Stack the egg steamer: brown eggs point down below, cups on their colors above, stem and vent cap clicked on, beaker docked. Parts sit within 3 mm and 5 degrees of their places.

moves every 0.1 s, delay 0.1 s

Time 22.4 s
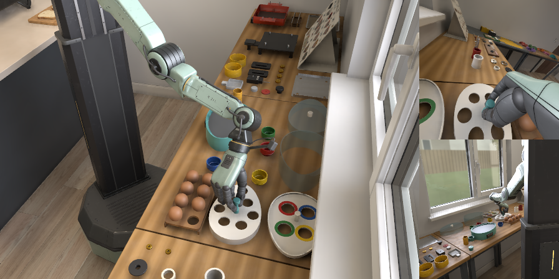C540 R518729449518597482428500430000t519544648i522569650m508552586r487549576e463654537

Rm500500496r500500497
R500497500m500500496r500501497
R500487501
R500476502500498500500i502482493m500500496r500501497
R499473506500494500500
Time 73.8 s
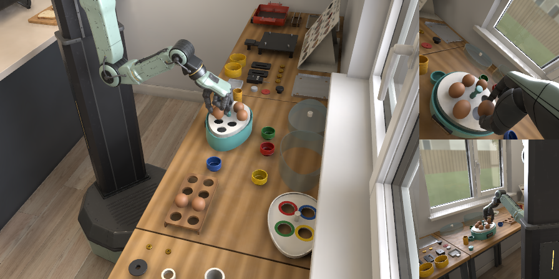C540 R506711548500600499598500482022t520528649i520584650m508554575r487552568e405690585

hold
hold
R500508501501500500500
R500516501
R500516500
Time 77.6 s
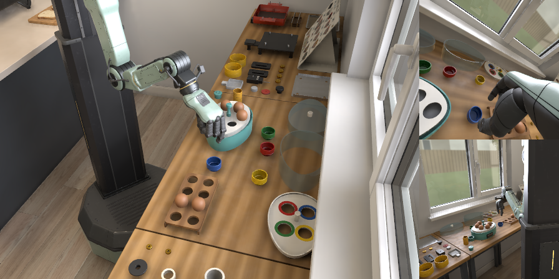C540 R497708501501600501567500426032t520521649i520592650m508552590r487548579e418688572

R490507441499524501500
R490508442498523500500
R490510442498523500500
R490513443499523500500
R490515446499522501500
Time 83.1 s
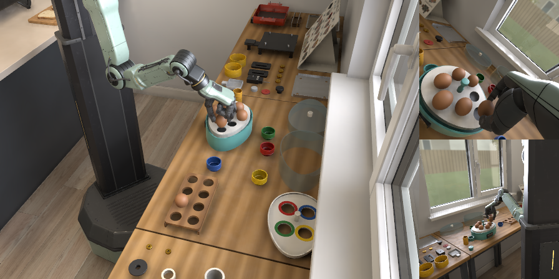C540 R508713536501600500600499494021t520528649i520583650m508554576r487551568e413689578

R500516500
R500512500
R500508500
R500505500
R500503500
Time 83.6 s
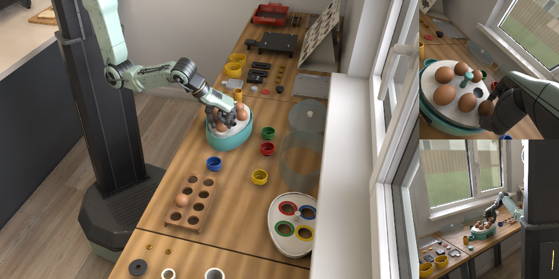C540 R508719536501600500600499494021t520528648i520583650m508554576r487551568e411689580

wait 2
Rt502508499i501492498
Rt500503500i500497500
Rt500499500i500501500
hold
Rt500499500i500501500
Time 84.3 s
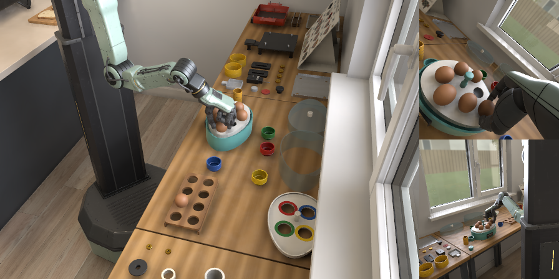C540 R508719536501600500600499494023t520527649i520584650m508554576r487551568e411689580

Rt500499500
Rt500497500i500503500
Rt500496500i500505500
Rt500497500m500500501r500499501
Rt500499500m500499506r500498506
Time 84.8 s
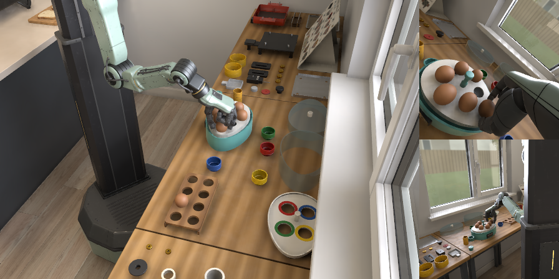C540 R508719536501600500600499494030t520523649i520589650m508554576r487551568e411689580

Rm500500507r500497508
Ri500499500m500500507r500498507
Rm500500507r500500506
Rm500499506
hold
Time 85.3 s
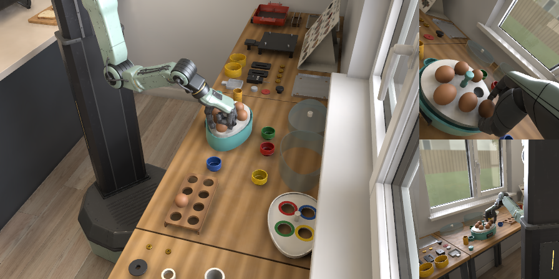C540 R508719536501600500600499494029t520523649i520589650m508553588r487549579e411689580

R500497500t500499500i499501499r500500501
R500482499t500498500i499502499
R498468494501501500500
R490469474503507500500t500498500i500502500
R481479455506514500500
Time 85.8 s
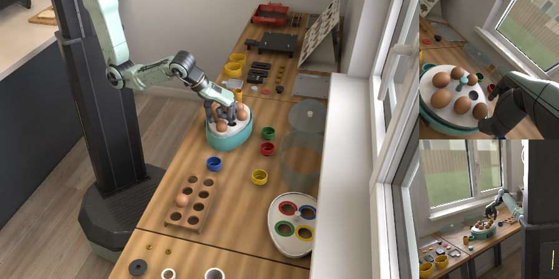C540 R506709531501600502599499489032t520521649i519591650m508553589r487549579e415688576

R476489444507517499500
R475498442507518498500
R475503442507518498500
R476504443506517498500
R476507443505518498500
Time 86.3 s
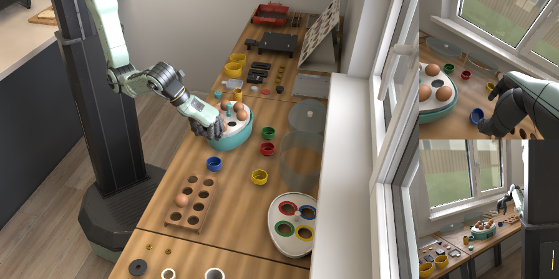C540 R494707500508599515590499457033t519521649i519592650m508553589r487549579e417686565

R475509443505518497500
R475510443505518497500
R475512444505518497500
R475515444504517496500
R477518447503517496500
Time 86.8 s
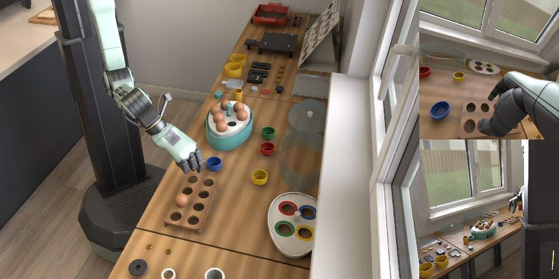C540 R481713468521595522571501430033t519521649i519592650m508553589r487549579e415683551

R482521460502513497500
R488521475501508498500
R495513488500505499500
R499505497499502500500
hold
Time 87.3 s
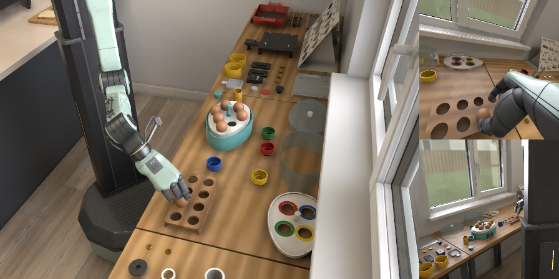C540 R475721456527594522561501420033t519521649i519592650m508553589r487549579e414681546

hold
hold
R501510501
R501519501499500500500
R500523501
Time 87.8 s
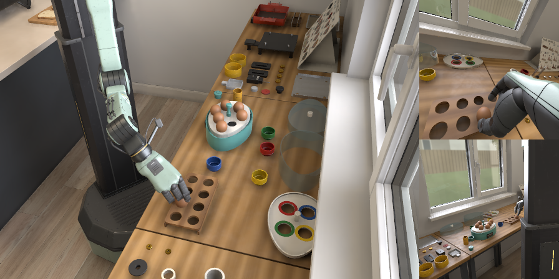C540 R475725456527594521561500420033t519521649i519592650m508553589r487549579e414681547

R500521501t500502500i500499500
R500514500t500506500i500495500
R500506500t500509500i500492500
Rt500510500i501490500
R500500500t500502500i500498500
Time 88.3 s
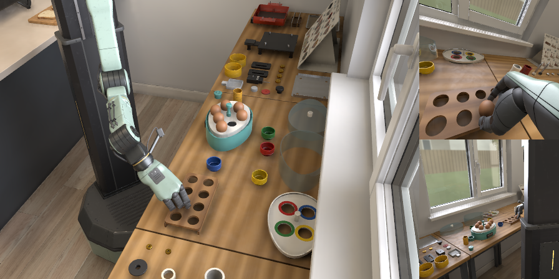C540 R475731456527594520561500420022t519528649i520585650m508553589r487549579e414682548

Rt501504499i501496499m500500498r500500498
Rt501508498i501493498m500500496r500500496
hold
R500500500t500510498i501491499m500500496r500500497
Rm500500496r500500497
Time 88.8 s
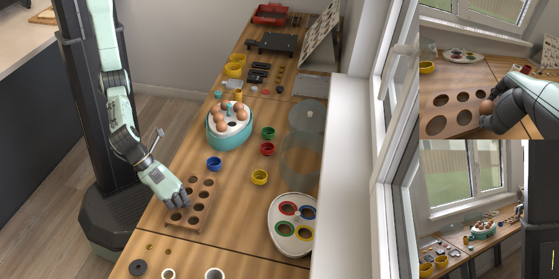C540 R475731456527594520561500420021t520529648i520584649m508553584r487549575e414682548

Rm500500496r500500497
R500498500i501491498m500500496r500501497
R500488500m500500496r500501497
R501476503
R508467516t501509498m500501497r500501497
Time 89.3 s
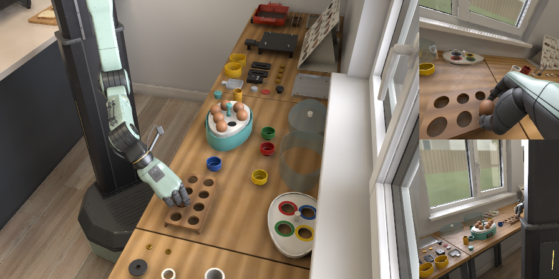C540 R476726456527594520560499420021t519529648i520584650m508553578r487550571e414682548

R515463531500501500500
R520467542
R524473548501501500500r500501499
R525477550501502500500
R525480550
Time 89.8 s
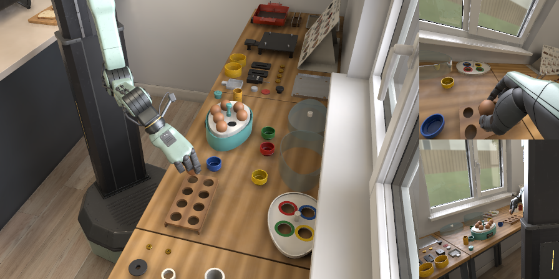C540 R486709479527594518558499418021t520529648i520584650m508554576r487551568e414686563

R525482551501501500500
R526482552501502499500
R526484553501502499500
R526486552501501500500
R526489552501501500500
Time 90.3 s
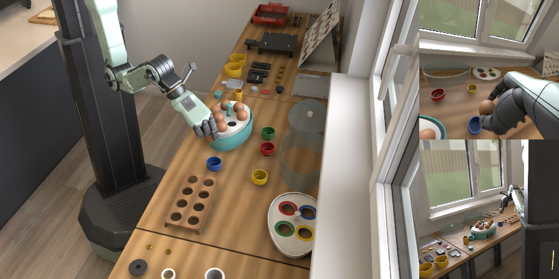C540 R500700508528594518555499416021t520529648i520584650m508554576r487551568e412689576

R526492552501502500500
R525496552
R525501551500501500500
R523513548500502499500
R521525543
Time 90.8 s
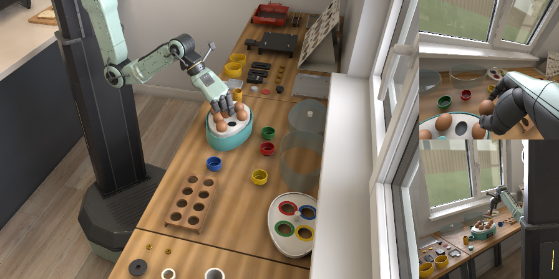C540 R514700536529594516551499414021t520529648i520584650m508554576r487551568e410689583

R514530528
R506530512501500500500
R501519503
R500506500
hold
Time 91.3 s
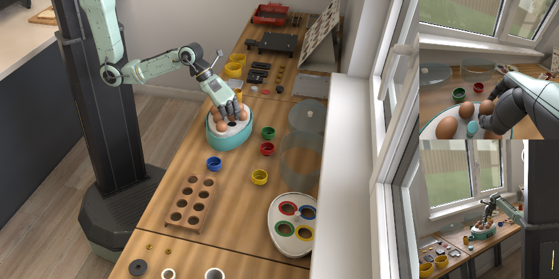C540 R518712544529594516551499414021t520529648i520584650m508554576r487551568e406690585

hold
hold
R499508499
R499516499
R499516500
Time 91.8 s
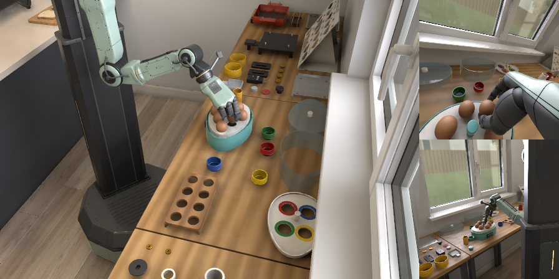C540 R518715544529594517551499414021t520529648i520584650m508554576r487551568e405690585

R499511500
R500508500
R500506500
R500503500
hold
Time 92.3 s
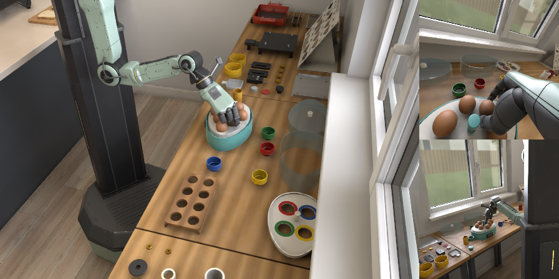C540 R518719544529594516551499414021t520528648i520584649m508554576r487551568e403690586

hold
Rt501507499i501494499
Rt500502500i500498500
Rt500499500i500501500
hold
Rt500499500i500501500
Ri500501500
Rt500498500i500502500
Rt500498500i500502500
Ri500501500
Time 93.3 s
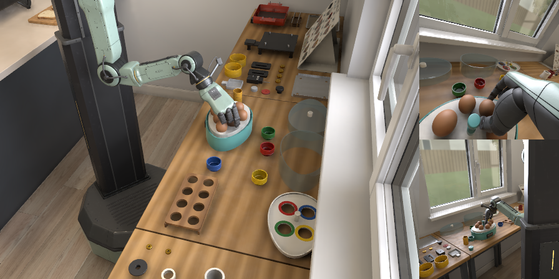C540 R518719544529594516551499414027t520525648i520587650m508554576r487551568e403690586

hold
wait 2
R500490500
R500479500
R500475500m500499504r500499503
R500475500t500499500i500501500m500498508r500498507
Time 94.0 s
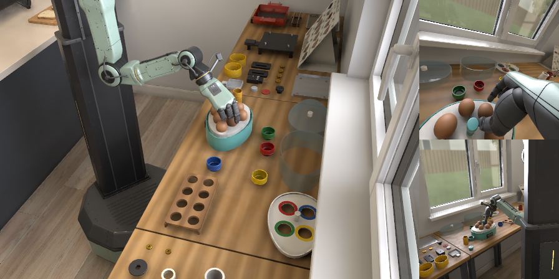C540 R518712544529594516551499414027t520524648i520587650m508553577r487551569e405690585

R500476500501500500500m500498509r500497508
R500478500i500501500m499500507r500499507
R501486500500500500500m499501505r500499505
Ri500501500r500500503
Rm500500502
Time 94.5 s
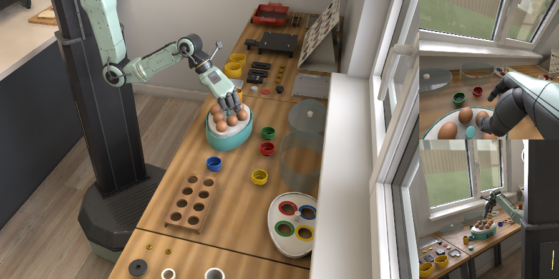C540 R518703544529594517551499414028t520524648i520589650m508552588r487548579e409689584

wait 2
Rt500495501i500505501m500500505
Rt499485502i501517502m499505524
Rt500473501i505523502m498530550
Rt500471498i507526498m498556550
Rt500479497i507518497m501565531
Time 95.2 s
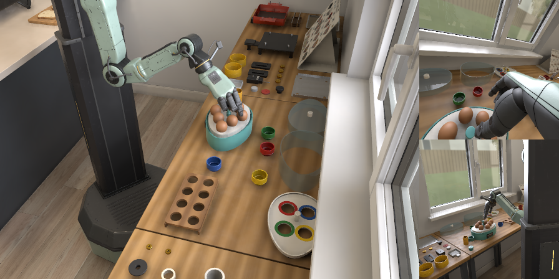C540 R518703544529594517551500414082t519497650i524615652m506581640r487548579e409689584

Ri506510498m502540509
Ri504504499m502520501
Rm501507500
R502498499499500500500t500501501i501496501m501497500
R514490496495499500500t500505501i500493501m500491500
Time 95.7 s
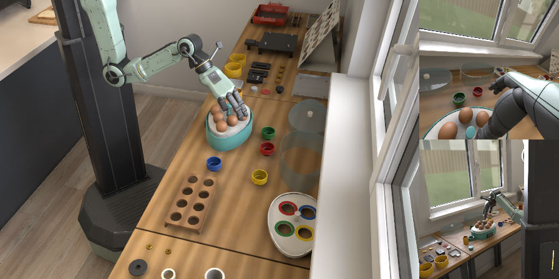C540 R518703544529594516551499414115t519487647i531624649m508624650r487548579e409689584

R528484492491498501500t500508501i500490501m500488500
R544491488486497501500t500511501i500490500m500489500
R556504485481496501500t501510501i500490500m500489500
R558513485480497500500t500507499i500490500m500490500
R554516485481497499500t500505499i500490500m500490500
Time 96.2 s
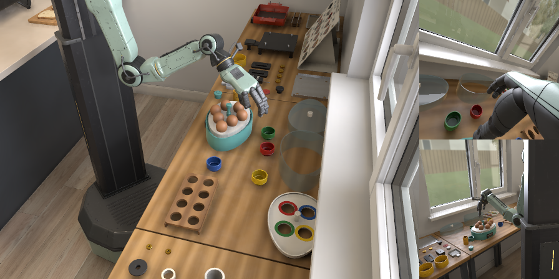C540 R543702536527596491556477420085t520501649i531607650m508605650r487548579e428686580

R548518487483498499500t500507500i500490500m500489500
R543520488485499498500t500509500i500490500m500489500
R539522489487499498500t500510500i500490500m500489500
R531526491489499498500t500509500i500489500m500489500
R521526495492499498500t500509500i500489500m500489500
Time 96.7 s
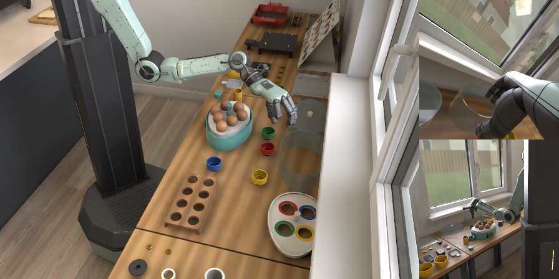C540 R566713529529590467557456431056t519514649i531590650m508587650r487548579e444681579

R510516498t500510500i500489500m500495500
Rt500510500i500494500m500495500
Rt500511500i500495500m500496500
Rt500511500
Rt500503499i500496499m500498499
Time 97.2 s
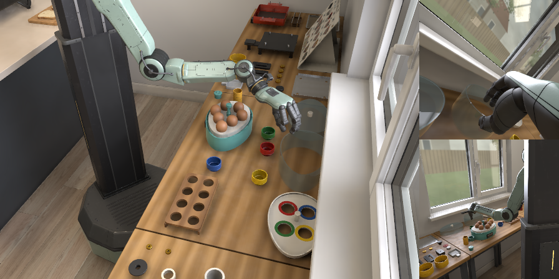C540 R569717528530588464557453433029t519530649i531579650m508578650r487548579e445680579

R500501500t500506498i500496499m500497499r500500498
Rt500501500i500500499m501500500r500500501
Rt500504500i500499500m500499500r499500500
R499502500t501508498i500498499m500498499r500500498
R499508500t501513497i499494499m499494498r500500496
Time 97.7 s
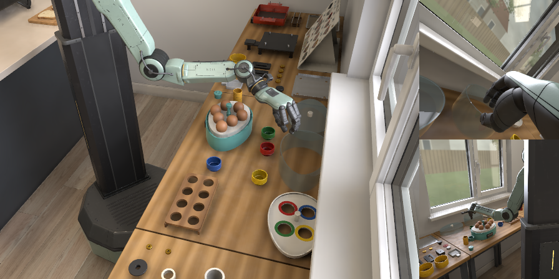C540 R568717528530588464557453433020t520537648i531575649m508576649r486548578e445680579

R499515500t500498501i500502501m500502501r500500501
R500518500r500500503
R500517500t499495502i501501501m500501501
R500510500t499503500i500495500m500495500
R500505500t500506500i500494500m500495500
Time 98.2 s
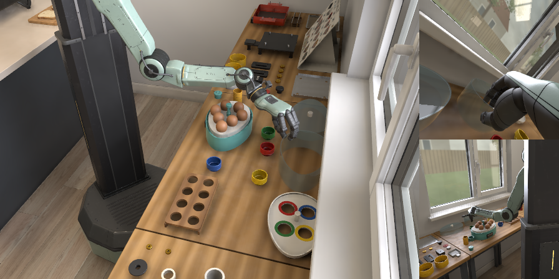C540 R568725528530588464557453433018t519537649i531574650m508574650r486548580e446680579

Rt500505500i500494500m500495500
Rt500504500i500494500m500495500
Rt500504500i500494500m500495500
Rt500504500i500498500m500495500
Rt500501500i499497499m500499500
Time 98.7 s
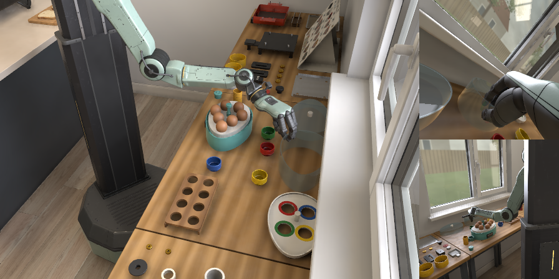C540 R568726528530588464557453433005t520543649i531567651m508567651r486548580e446680579

Rt501510496i498493497m500496497r500500498
Rt502520492i498488495m499492495r500500496
Rt503525490i497487495m499489494
Rr500500496
R500499500499501499500r500500497
Ri498487495r500500497
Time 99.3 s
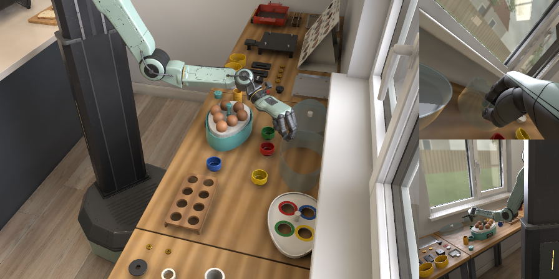C540 R568726528530588464556453432002t519545648i530566650m508566649r486549574e446680579

Rr500501497
hold
Rr500501497
hold
R499498500r500501497
hold
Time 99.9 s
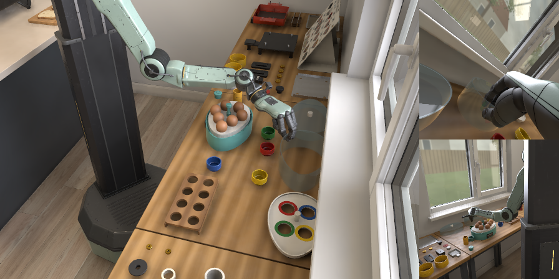C540 R568726528530588464556452432002t519545648i531566650m508566649r486550569e446680579

hold
R500498500
R500492500
R500484500
R499479500
R498478500
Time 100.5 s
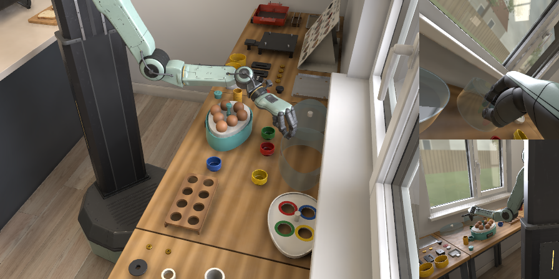C540 R568721528531588464556453432002t519545648i531566650m508566649r486551568e445680579

R493479500
R486483500
R475491499
R465496499
R460495499
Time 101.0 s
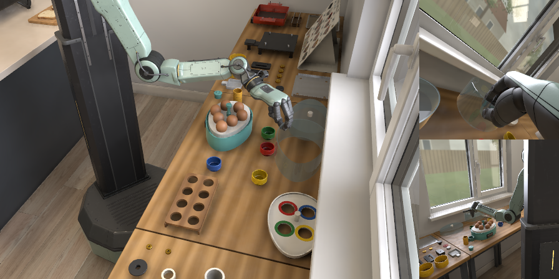C540 R560713528530588464556453432002t519545648i531566650m508567649r486551568e435684581

R461488502
R468473512
R475460523500500501500
R476457532500501501500
R473461537500501501500
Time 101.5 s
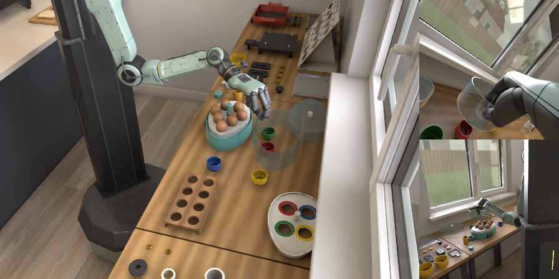C540 R541700535530588464556453432002t519545648i531566650m508567649r486551568e421688584

R470465540500501501500
R469468542500501501500
R469471543501501501500
R468474544501501501500
R466479546501501501500
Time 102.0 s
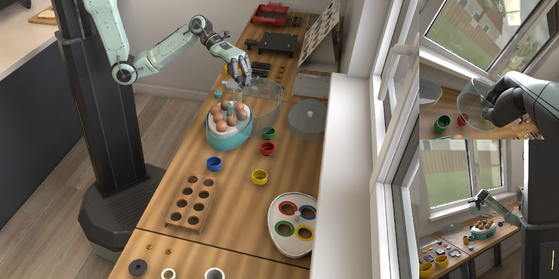C540 R524682557529589465556454430002t519545648i531565650m508567649r486551568e413689588

R465486546501501502500
R466503542501501502500
R470520536501501501500
R482529522
R494530508
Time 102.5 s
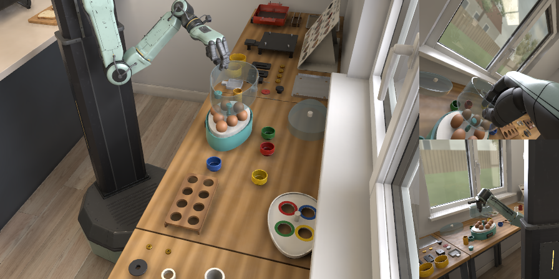C540 R506683579527590466555456429002t519545648i531565650m508567649r486551568e403690586

R499520502
hold
hold
hold
R500499500
